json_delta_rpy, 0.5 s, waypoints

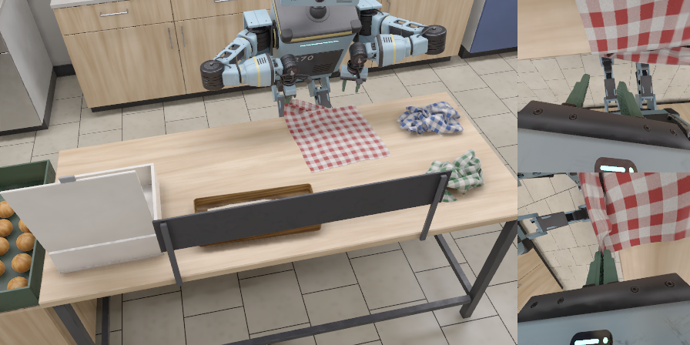R 290 -169 78, -21 1 -98, 98 -1 -21, 3. L 281 122 81, -20 1 -98, -32 -95 6, 48. Base. Camera 1966 -582 1386, -69 11 -71, 19 98 -3

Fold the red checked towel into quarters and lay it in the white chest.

{"right": {"position": {"x": -0.1, "y": 0.0, "z": 0.0}, "grip": 0.05}, "left": {"position": {"x": 29.0, "y": 9.8, "z": 10.6}, "rotation": {"roll": -2.3, "pitch": -4.0, "yaw": -18.3}}, "base": {"forward": 0.0, "left": 0.1, "turn_left": 0.0}}
